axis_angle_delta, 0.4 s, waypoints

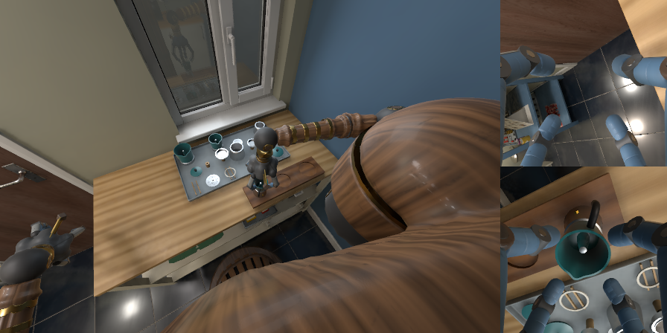R 410 -266 157, 0 0 -100, 94 34 0, 77, tips 0 -48 179, 49 0 178, 0 48 179, -48 0 178. L 560 578 154, 59 40 -70, 28 -92 -29, 90, tips 0 55 179, 54 0 179, 0 -55 179, -54 0 179. Base. Head -29 57. Camera 96 -33 859, 48 -27 -84, -48 -88 0

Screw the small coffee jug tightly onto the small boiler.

right position: 0.0 0.0 0.0; rotation: 0.01 0.00 1.00 46.6; gripper: 7.7; thumb: 0.0 0.0 0.0; index: 0.0 0.0 0.0; middle: 0.0 0.0 0.0; ring: 0.0 0.0 0.0
left position: 0.0 0.0 0.0; rotation: 0.33 -0.94 0.02 0.1; gripper: 9.0; index: 0.0 0.0 0.0; middle: 0.0 0.0 0.0; ring: 0.0 0.0 0.0
base: 0.0 0.0 0.0
